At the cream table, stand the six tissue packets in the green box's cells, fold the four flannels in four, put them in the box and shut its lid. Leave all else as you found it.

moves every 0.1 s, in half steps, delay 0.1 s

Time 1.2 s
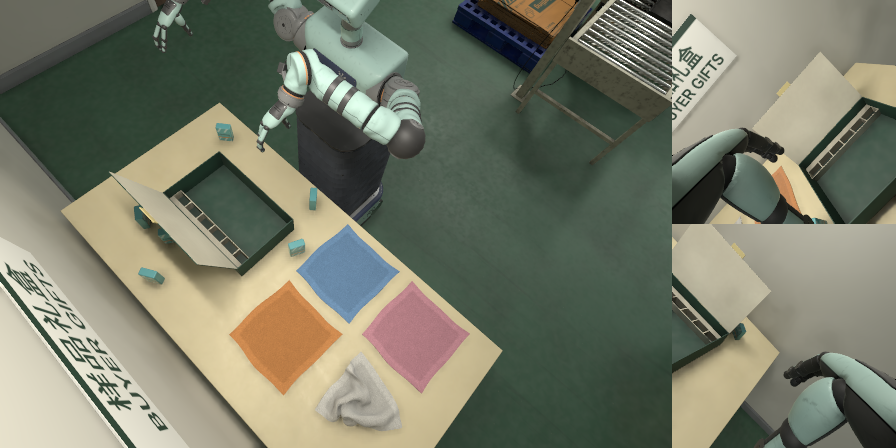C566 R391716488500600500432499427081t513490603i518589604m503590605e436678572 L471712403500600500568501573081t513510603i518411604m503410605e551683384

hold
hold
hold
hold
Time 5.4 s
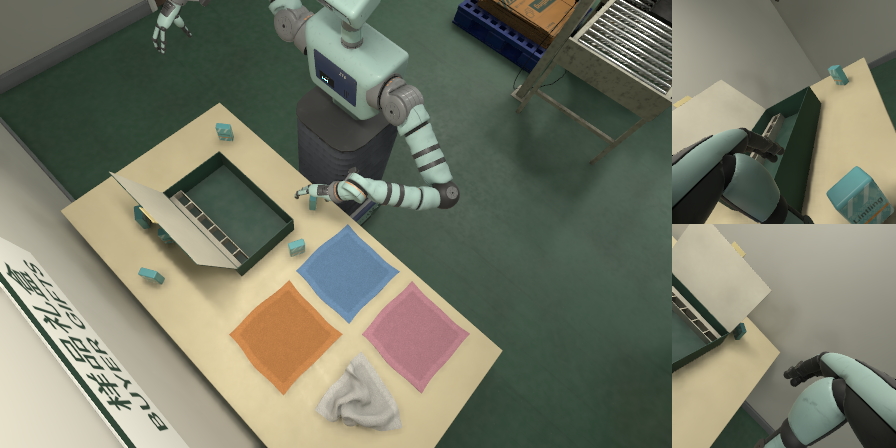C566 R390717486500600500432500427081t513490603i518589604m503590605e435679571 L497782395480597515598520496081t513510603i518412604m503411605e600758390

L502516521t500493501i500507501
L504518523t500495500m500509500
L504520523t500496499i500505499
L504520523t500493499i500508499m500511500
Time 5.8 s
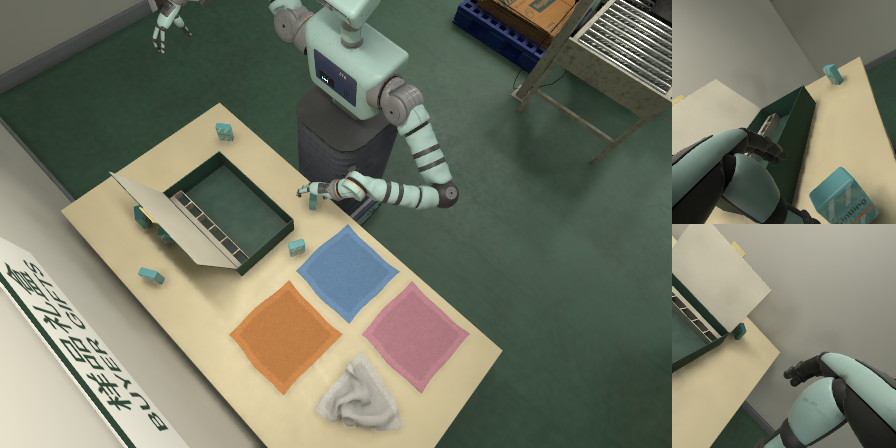C566 R390717486500600500432500427081t513490603i518589604m503590605e435679571 L498787400480597515598521496070t513501605i518419606m503418605e601761392

L502520521t500495500i500505500m500506500
L503520519t500495500i500505500m500505500
L503518515t500495500i500506500m500505500
L502520511i500505500m500505500
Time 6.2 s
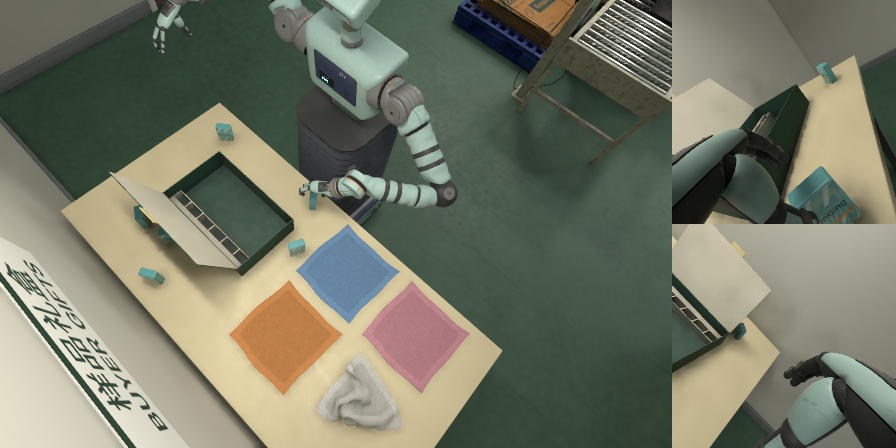C566 R390717486500600500432500427081t513490603i518589604m503590605e435679571 L498792404480597515598520496056t513494605i518427605m504426605e601765395

L500520508t500496500i500504500m500505500
L501520506t500494500i500504500m500502500
L503518507t500488499i500508499m500504499e501520518
L503514505t500499500i500501500m500501500e501518516
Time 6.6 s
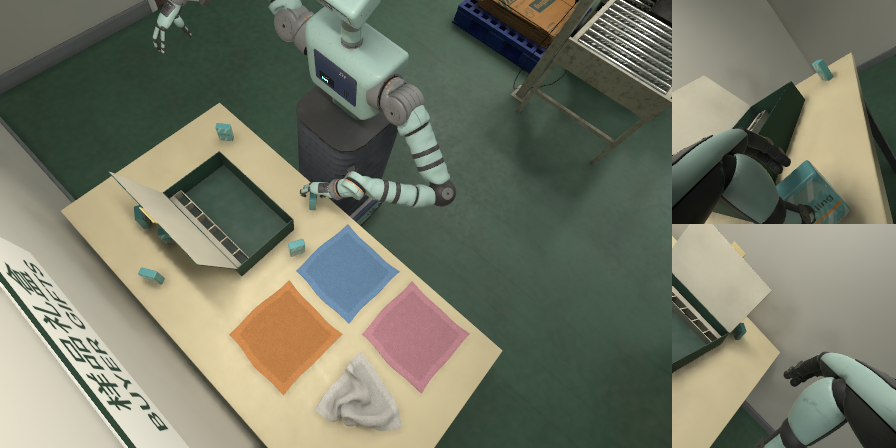C566 R390717486500600500432500427081t513490603i518589604m503590605e435678571 L498797406480597515598521496041t513487604i518434605m504431605e602769399

L501510504m500501500e501508506
hold
Li500498500
hold
hold
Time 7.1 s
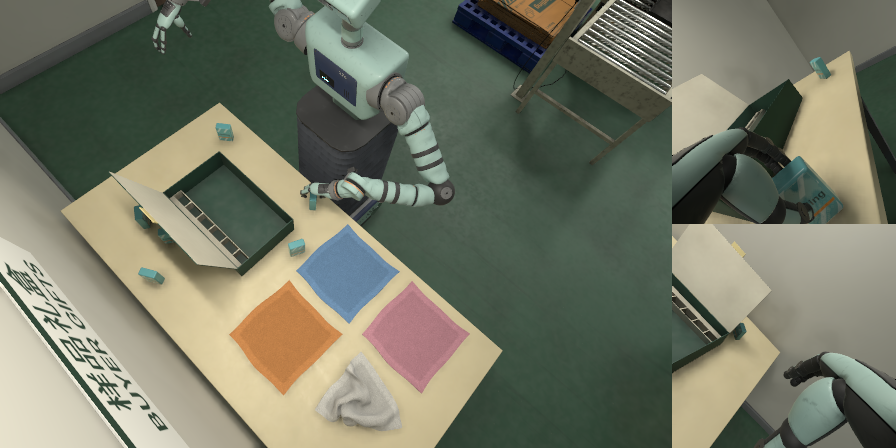C566 R390717486500600500432500427081t513490603i518589604m503590605e435678571 L498799406480597515598521496044t513488604i518432605m504432605e602770400

Lt500497500i500503500m500503500
Lt500495500i500505500m500505500
Lt500495500
Lt500495500i500505500m500505500
Lt500496500i500505500m500505500
Lt500496500i500505500m500505500
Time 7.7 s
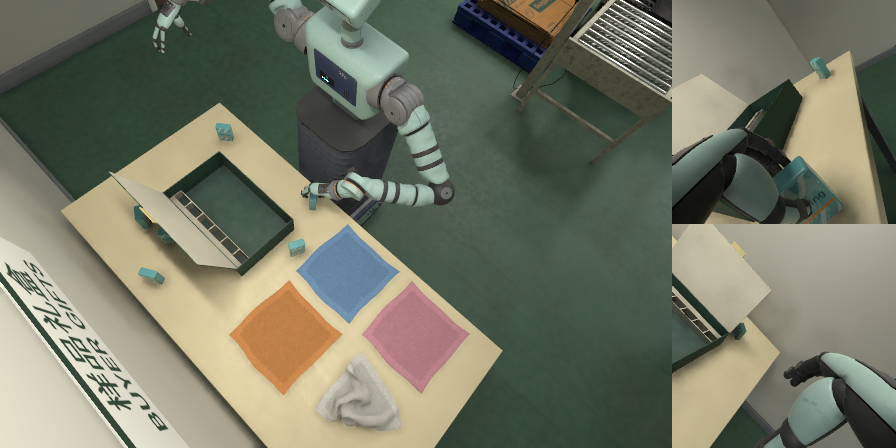C566 R390717486500600500432500427081t513490603i518589604m503590605e435678571 L498799406480597515598520496034t513484605i518437605m504437605e602770400

Lt500496500i500505500m500505500
Lt500496500i500505500m500505500
Lt500496500i500505500m500505500
Lt499500500i501500500m500505500
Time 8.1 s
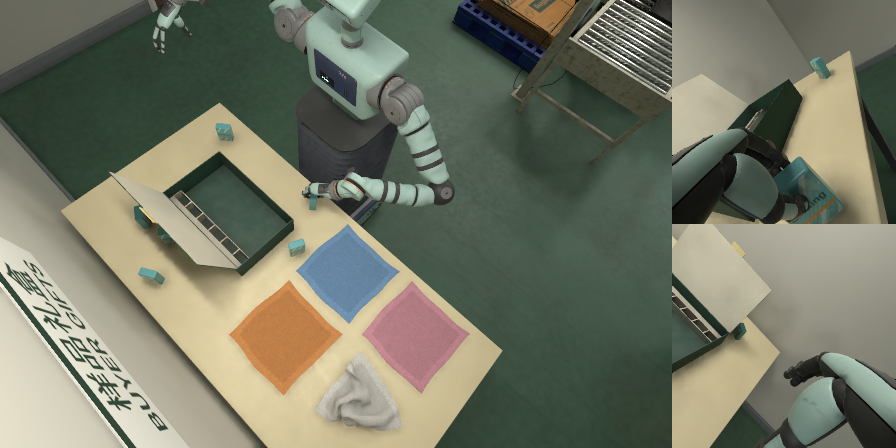C566 R390717486500600500432500427081t513490603i518589604m503590605e435678571 L498799406480597515598521496024t513480605i518443605m504443605e602770400

Lt500496499i500502499m500500499
Lt500492498i500504499m500500499
Lt501490498i499505499m500500499
Lm500503499
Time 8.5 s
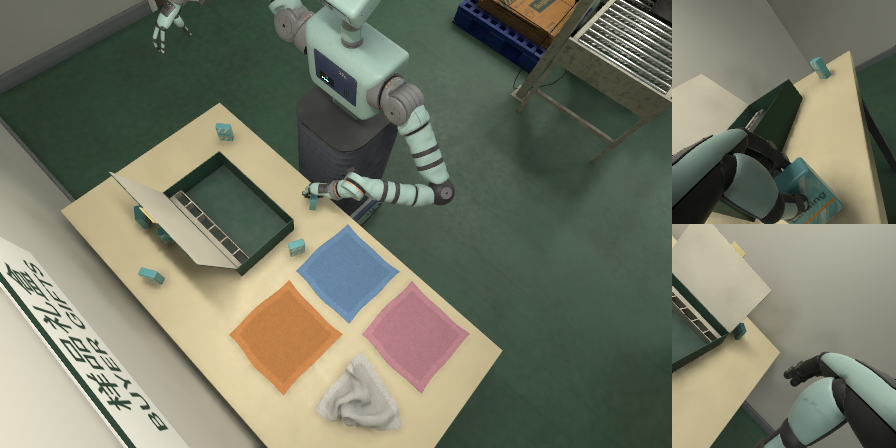C566 R390717487500600500432500427081t513490603i518589604m503590605e435678571 L498799406480597515598520496022t513479605i518444605m504444605e602770399

hold
Li500506498m500504499
hold
hold
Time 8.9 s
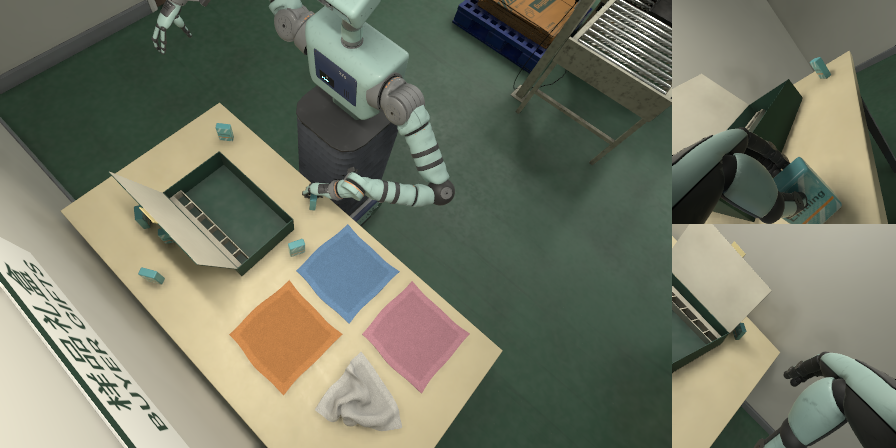C566 R390717486500600500432500427081t513490603i518589604m503590605e435678571 L498799406480597515598520496020t513477604i517445605m504445605e602770400

L502488500
L500478498500498500500
L499466496
L497456493500496502500
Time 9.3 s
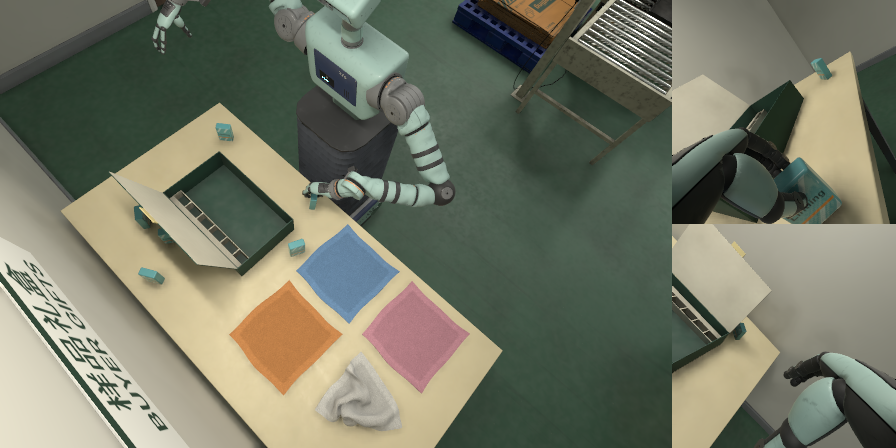C566 R390717486500600500432500427081t513490603i518589604m503590605e435678571 L498797406480597515598520496019t513477604i518446605m504446605e602769399

L492446488500490502500
L487440481500484500500
L484434479500478500500e477478471
L482432476500474500500e471476468
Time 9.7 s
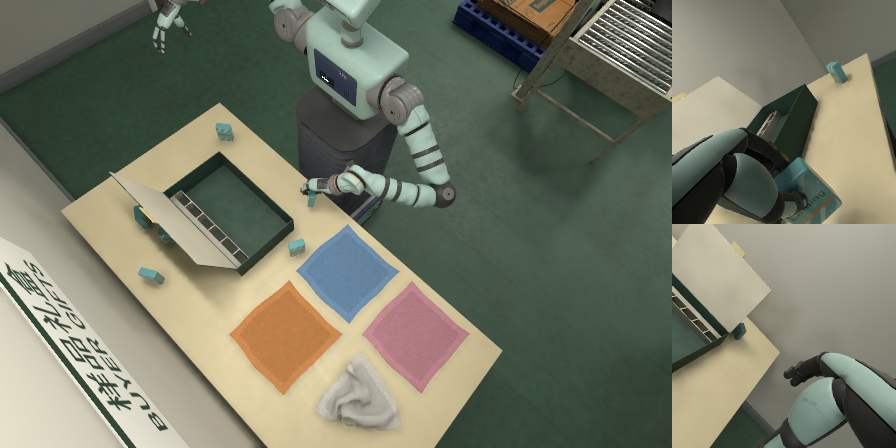C566 R390717486500600500432500427081t513490603i518589604m503590605e435678571 L496786403479597513598521503019t513477604i518446605m504446605e599764393

L480434476500474500500e468472465
L477440473500474500500e466472467
L471454468500472500500e459482472
L466472465500472502500
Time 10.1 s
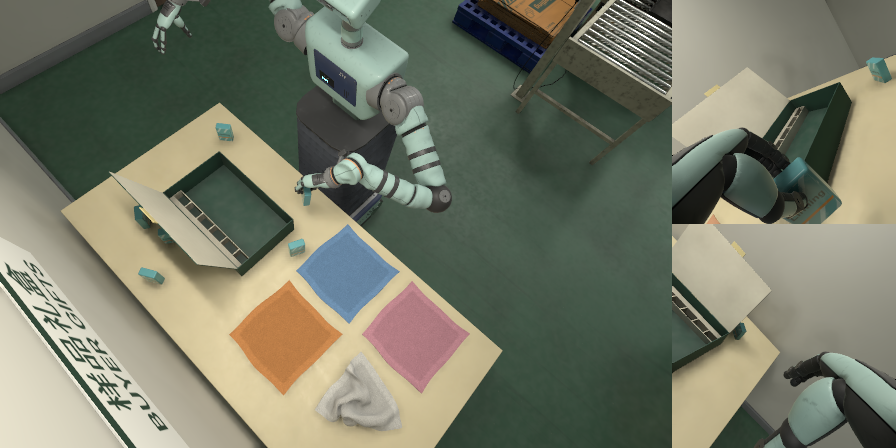C566 R390717486500600500432500427081t513490603i518589604m503590605e435678571 L491772397477597509595520523019t513477604i518446605m504446605e593758386

L460486462500472502500
L456492461500470500500
L456496461500470500500
L457496459498470500500
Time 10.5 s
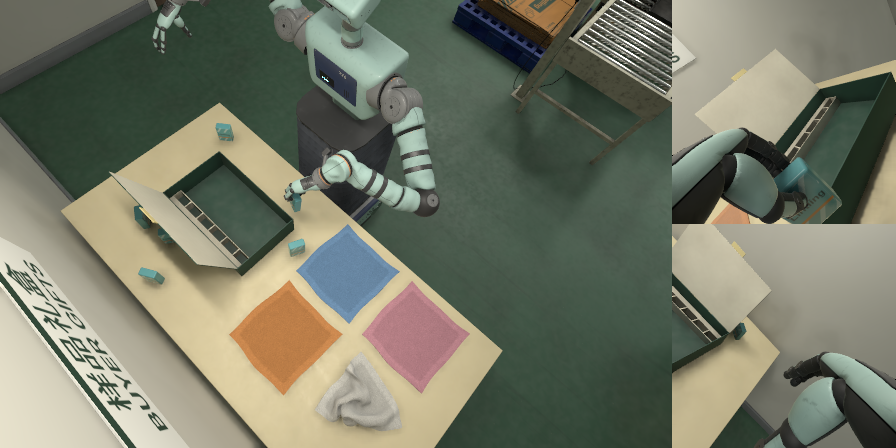C566 R390717486500600500432500427081t513490603i518589604m503590605e435678571 L482769388476597504588520543019t513477604i518446605m504446605e581757382

L457494459498470500500
L457496459500472502500
L457498459500472502500
L457498459498476500500
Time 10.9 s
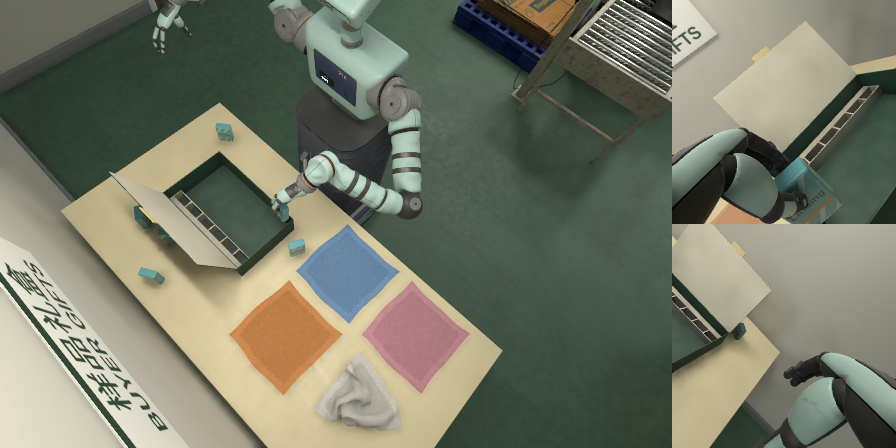C566 R390717486500600500432500427081t513490603i518589604m503590605e435678571 L472768378475597499576520562019t513477604i518446605m504446605e569758379

L453502457498484500500
L452508452500492500500
L452512450500496502500
L451512448
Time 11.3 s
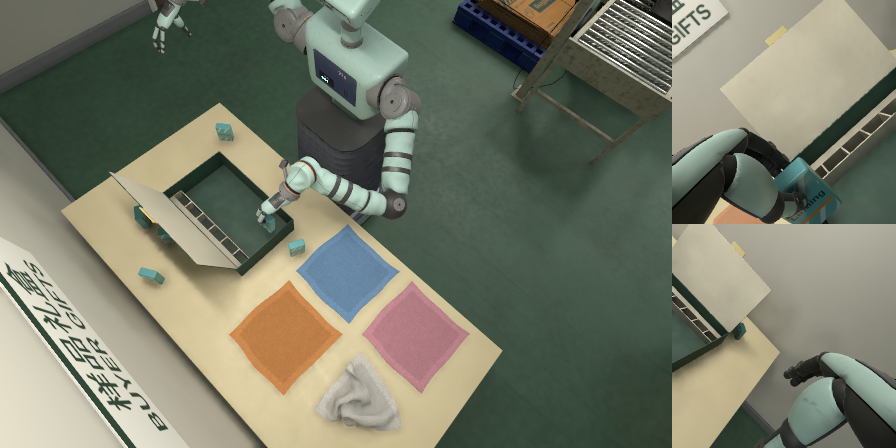C566 R390717487500600500432500427081t513490603i518589604m503590605e435678572 L461769368476597496567520571019t513478604i518446605m504446605e557758379

L451512448t500492498i500504500m500501500
L452514450
L454514453
L458516455
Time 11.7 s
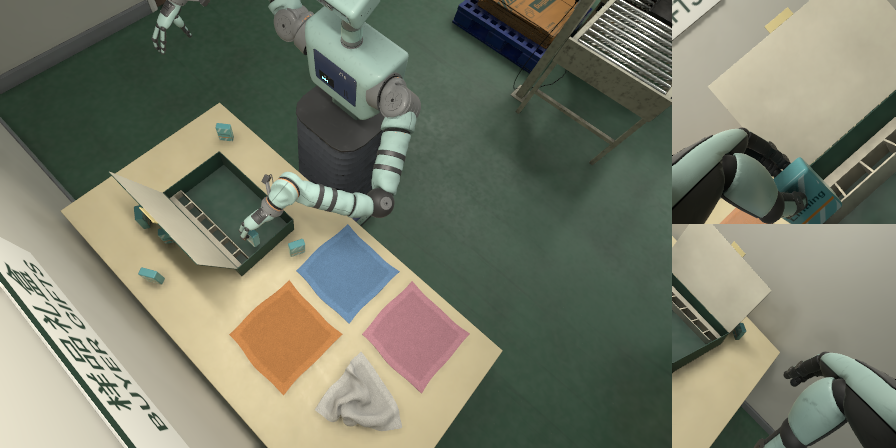C566 R390717486500600500432500427081t513490603i518589604m503590605e435678572 L449772357476597495567520572019t513477604i518445605m504445605e547757380

L469524468
L483532481
L494536491
L499536494
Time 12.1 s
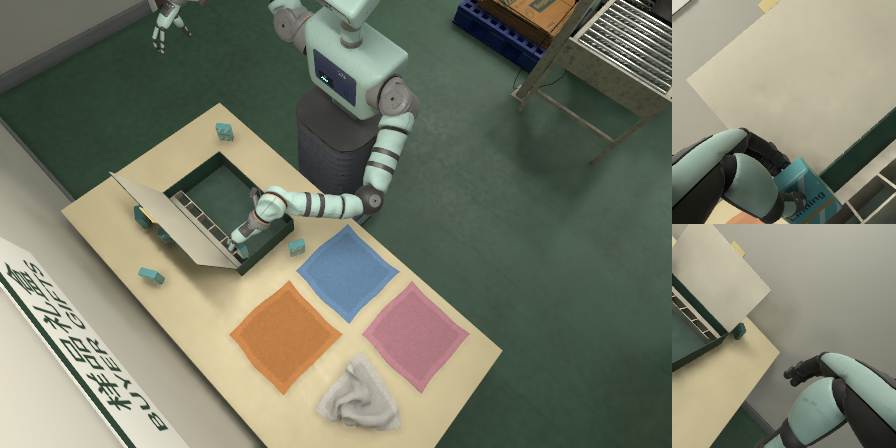C566 R390717486500600500432500427081t513490603i518589604m503590605e435678572 L442778350476597495567520572019t513477604i518445606m504445605e540757382

L499530496
L500522498500500500500
L502510500
hold
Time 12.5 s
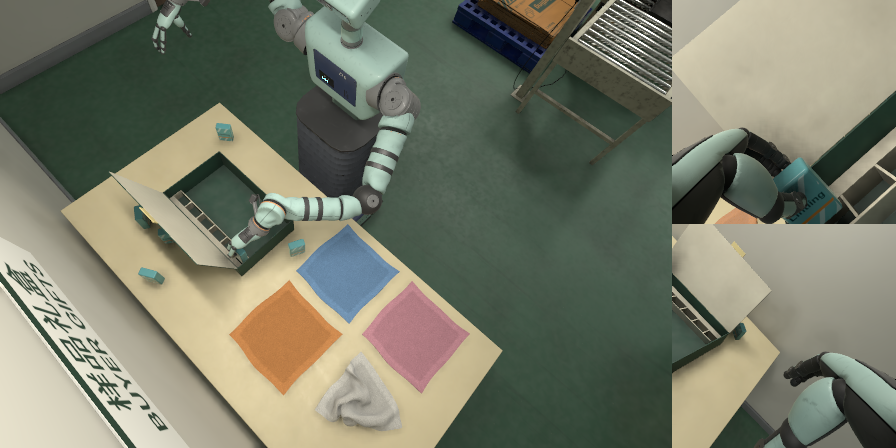C566 R390717486500600500432500427081t513490603i518589604m503590605e435678572 L441785348476597495567520572019t513477604i518445606m504445605e539759383

hold
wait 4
L502496498
hold
hold
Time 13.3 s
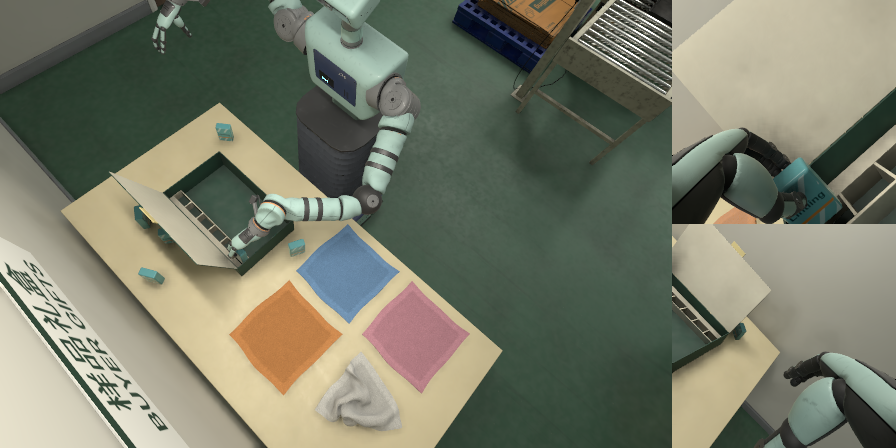C566 R390717487500600500432500427081t513490603i518589604m503590605e435678572 L441785348476597495567520571019t513477604i518445606m504445605e539760383

hold
L504498501
L504502501502500498500
L504506501504498499500
L502506502506498499500
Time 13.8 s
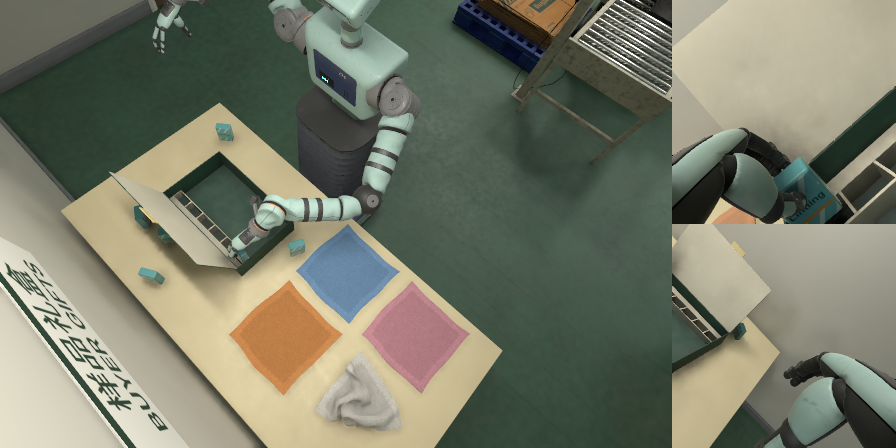C566 R390717487500600500432500427081t513490603i518589604m503590605e435678572 L441786348476597496567519572019t513477604i518445606m504445605e539760383

L502508502
L504508501
L504508501
L502506500
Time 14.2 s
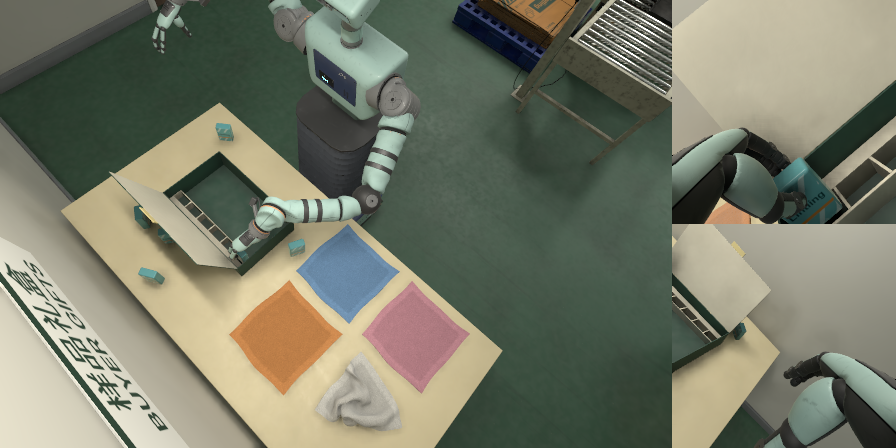C566 R390717487500600500432500427081t513490603i518589604m503590605e435678572 L441789348477597498566517573019t513477604i518445606m504445605e539760384

L502508502
L504508503498500502500
L504508503
L504508501t501493498i500506498m500503499
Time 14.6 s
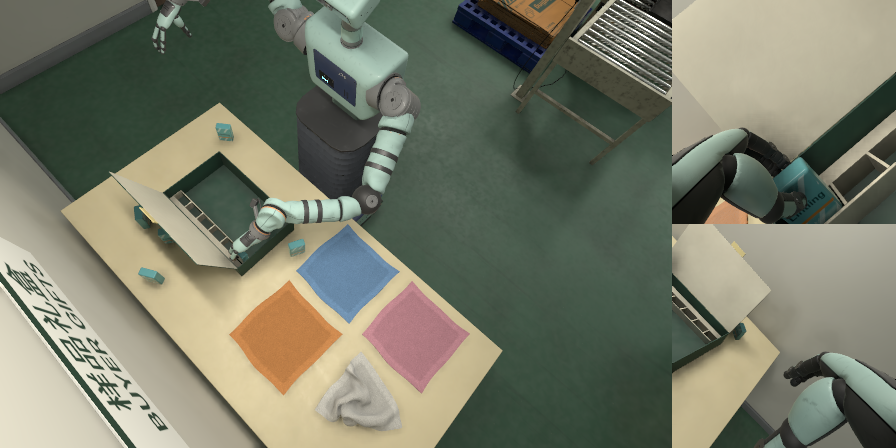C566 R390717487500600500432500427081t513490603i518589604m503590605e435678572 L441791348476597497566518573019t513477604i518445606m504445605e539761384

L504508501
L502508502500500502500
L502508502497500504500
L504506503
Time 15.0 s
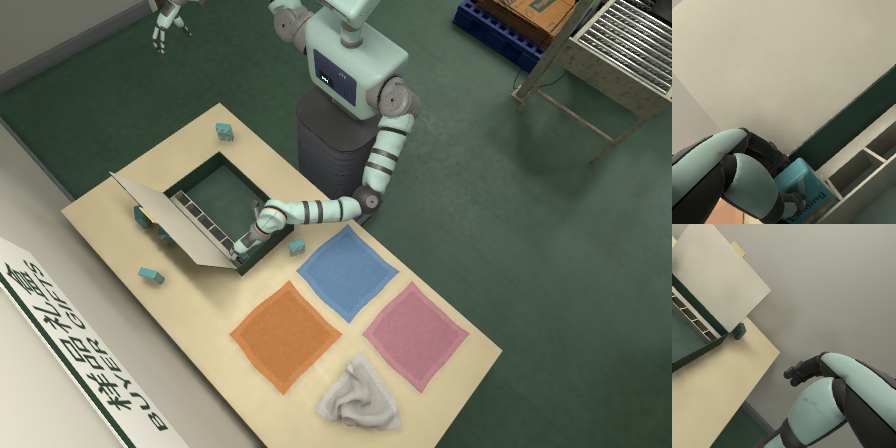C566 R390717487500600500432500427081t513490603i518589604m503590605e435678572 L441794349475597497566519573019t513478604i518446605m504445605e540763385

L504506503498500502500
L504508501497500504500
L504508501497500504500
L504506503498500502500
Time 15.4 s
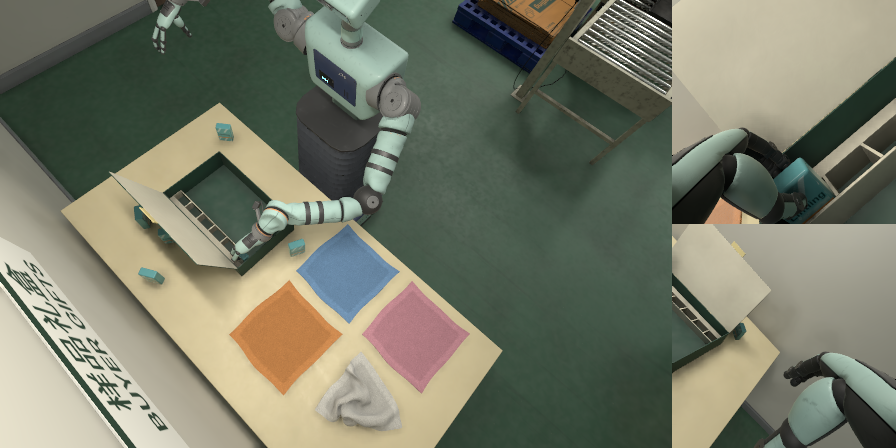C566 R390717487500600500432500427081t513490603i518589604m503590605e435678572 L442796349474596495566522572019t513478604i518446605m504445605e541765386

L504504503498500502500
L504504501
hold
hold
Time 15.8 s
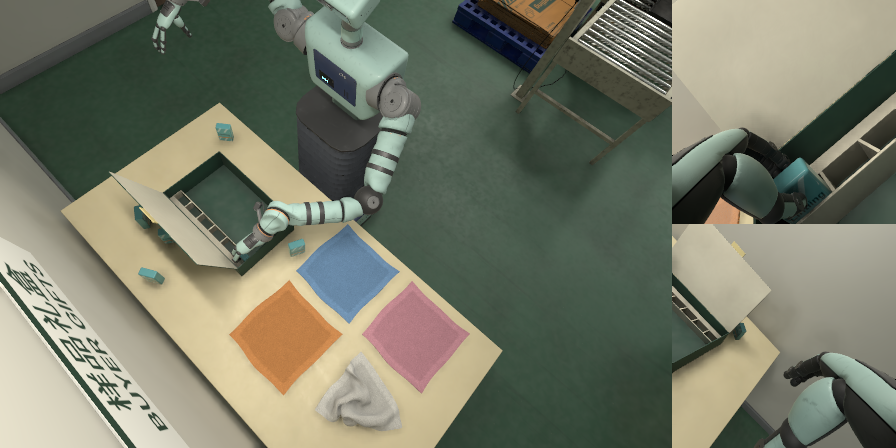C566 R390717487500600500432500427081t513490603i518589604m503590605e435678572 L442798349473596494566523572019t513478604i518446605m504445605e541766386

hold
Lt501496499i500502499m500501499
Lt500501500i500501500m500501500
Li500499500m500499500
Lt500501500i500498500m500498500
Lt500501500i500497500m500497500
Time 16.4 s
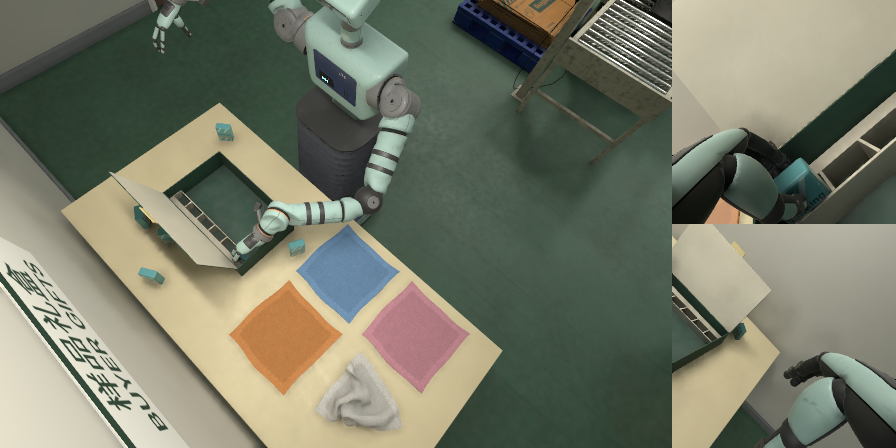C566 R390717487500600500432500427081t513490603i518589604m503590605e435678572 L442798349473596494566523572022t513480604i518445605m504445605e542766386

Lt500502500i500497500m500497500
Lt500504500i500497500m500496500
Lt500502500i500497500
Li500497500
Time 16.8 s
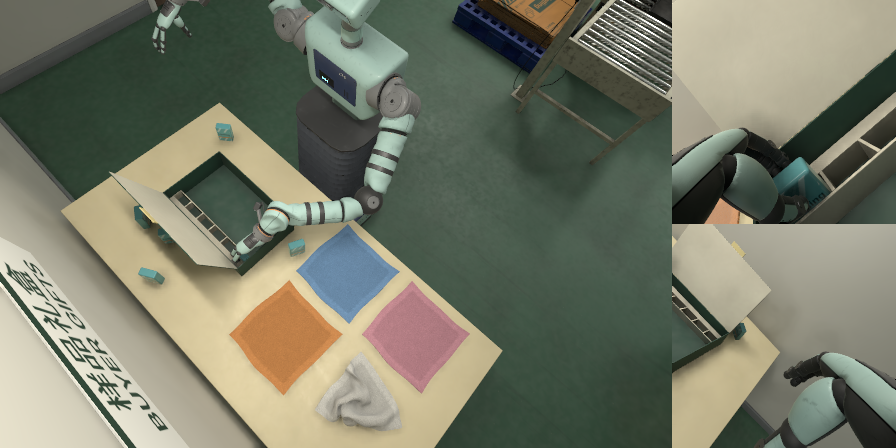C566 R390717487500600500432500427081t513490603i518589604m503590605e435678572 L442798349473596494566523572027t512481604i518442605m503442605e542766386

Lm500499500
Li499499500m500499500
hold
L502494500t500501500i500499500m500499500
L502490500i500499500
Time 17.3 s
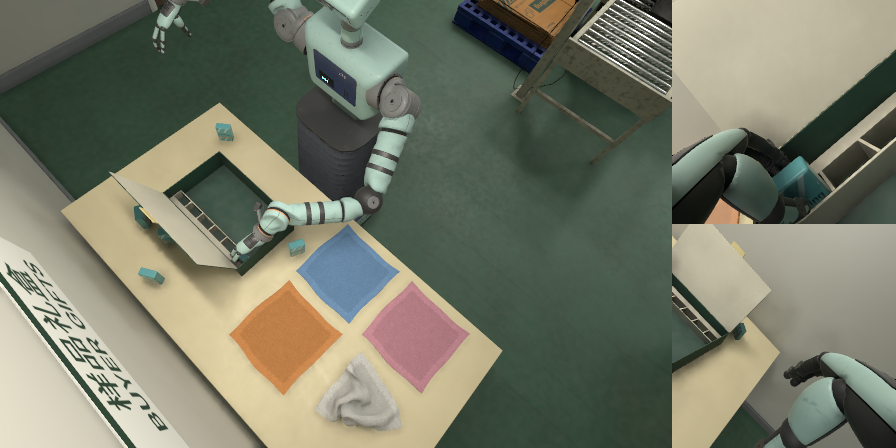C566 R390717487500600500432500427081t513490603i518589604m503590605e435678572 L442798349473596494566523572031t512482604i518439605m503439605e542766386

L502484500t500502500i500498500m500498500
L502478500
L502468502t500502500i500498500m500498500
L502460502
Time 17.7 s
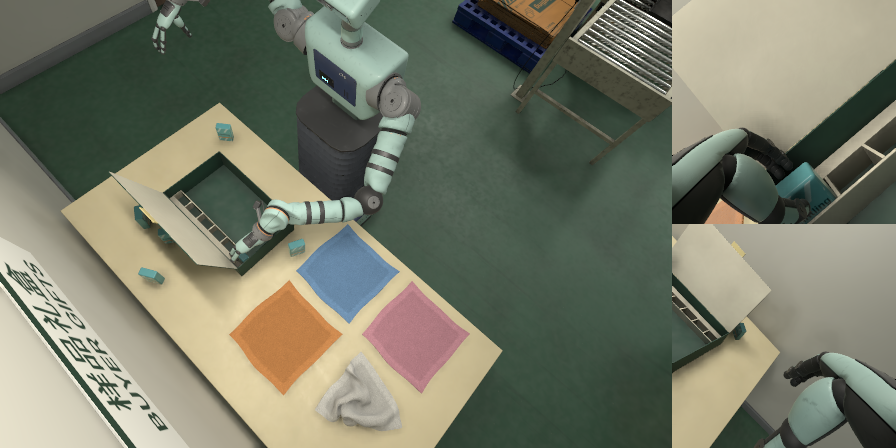C566 R390717487500600500432500427081t513490603i518589604m503590605e435678572 L442794349473596494566523572034t512484604i518437605m503437605e541765386

L506458501500498500500t500502500i500498500m500498500
L511462504500494502500
L514472503500492502500
hold
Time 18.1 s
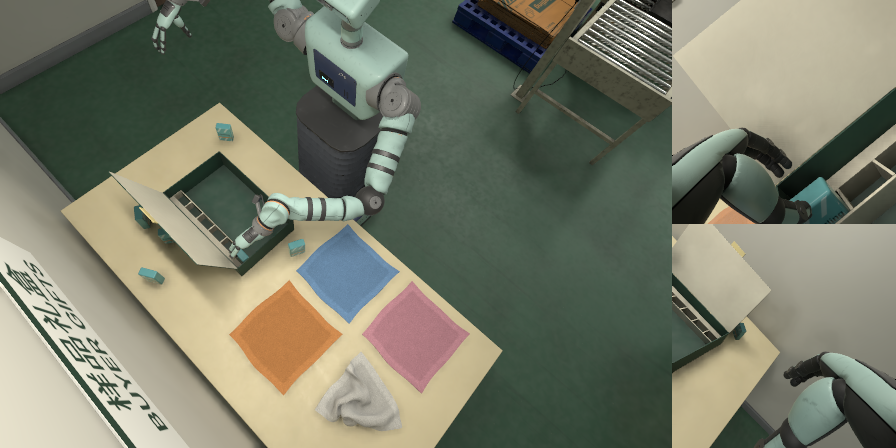C566 R390717487500600500432500427081t513490603i518589604m503590605e435678572 L443786349472596493563524574038t512486604i518435605m503435605e542763384

hold
hold
hold
L519494506500488500500
L537492511500474502500
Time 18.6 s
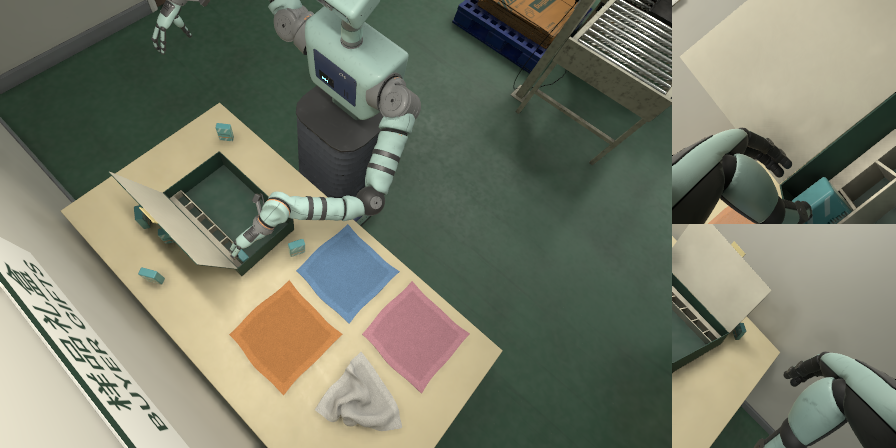C566 R390717486500600500432500427081t513490603i518589604m503590605e435678572 L443786349472596493562524574038t512486604i518435605m503435605e542763384

L542490512499470504500
L542492512499470504500t501501500i500499500m500499500
L542492512500470502500e510518510
L543492510500470502500
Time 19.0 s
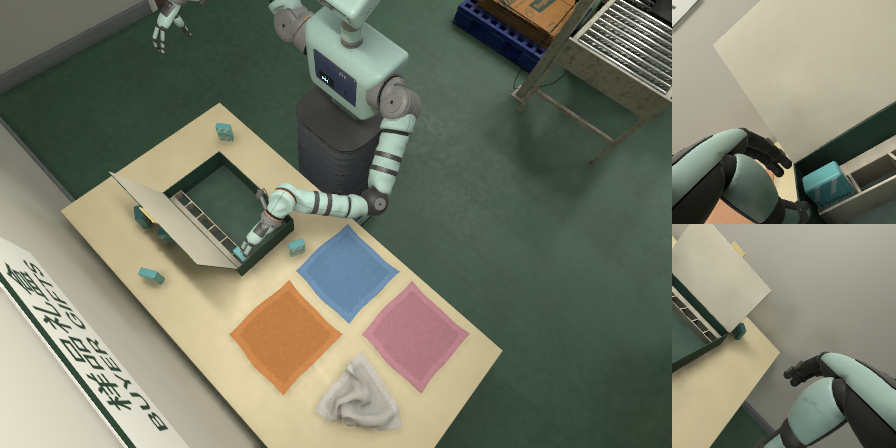C566 R390717487500600500432500427081t513490603i518589604m503590605e435678572 L452784351472595487545525586038t512486604i518435605m503435605e546768386

L543492510500468502500t500501500
L542494512500468502500i500499500
L541492512500468502500
L543492510500468502500t500501500m500499500
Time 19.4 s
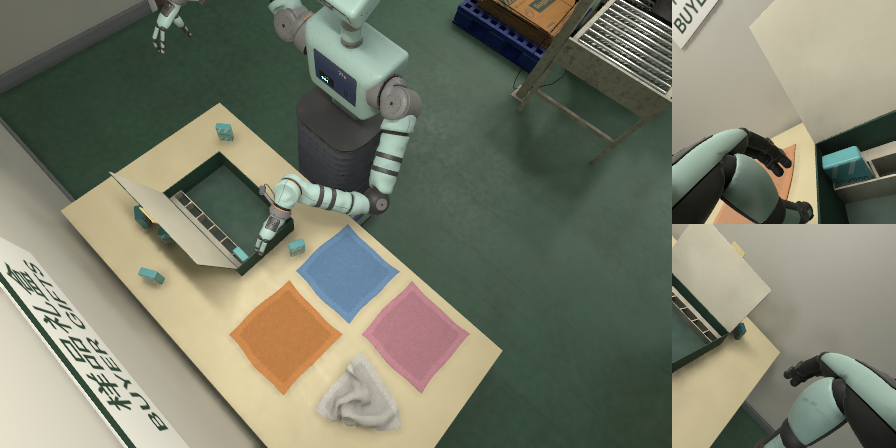C566 R390717487500600500432500427081t513490603i518589604m503590605e435678572 L461783353474595480523526594040t513487604i518434605m503434605e548773390

L543494510500470502500
L541492512500470502500t500501500e491526525
L542492512500468502500e489526528
L543494510500468502500t500501500i500499500m500499500
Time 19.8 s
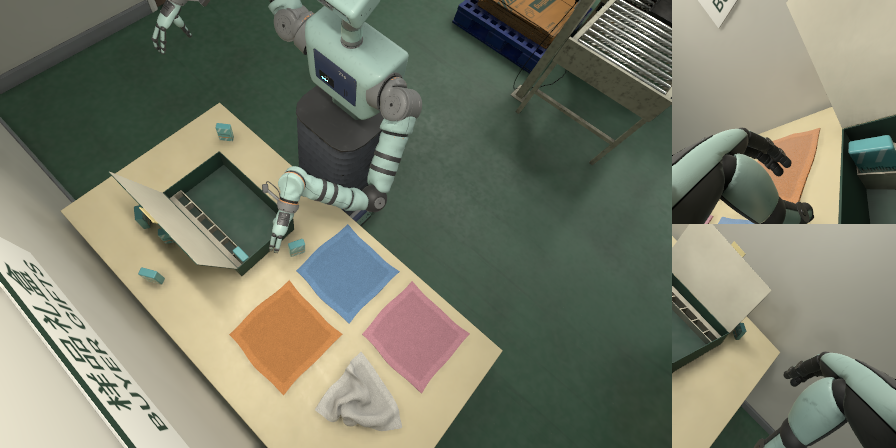C566 R390717487500600500432500427081t513490603i518589604m503590605e435678571 L471782355478594474498526596042t513488604i518434605m503433605e547781397

L543494510500468502500
L541494512500468502500
L541494512500470502500
L537498509500472502500
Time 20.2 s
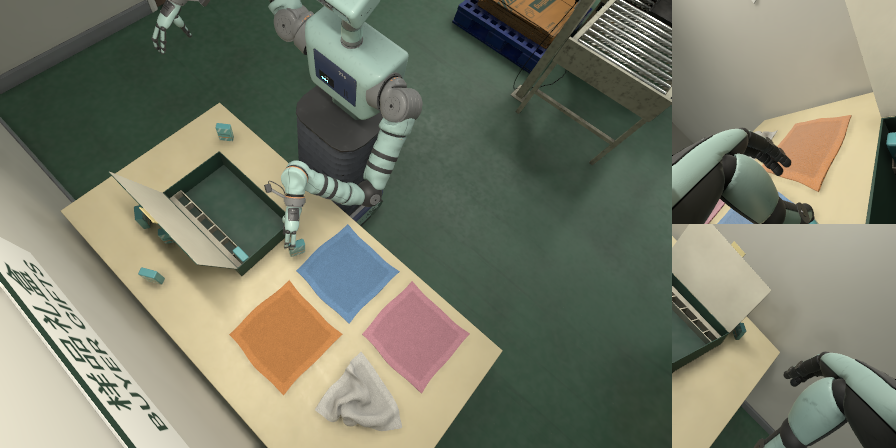C566 R390717487500600500432500427081t513490603i518589604m503590605e435678571 L480781357482593469474526593043t513488604i518433605m503433605e543787406

L527512507500480500500
L519524508500488500500e510510512
L511534506
L507540503
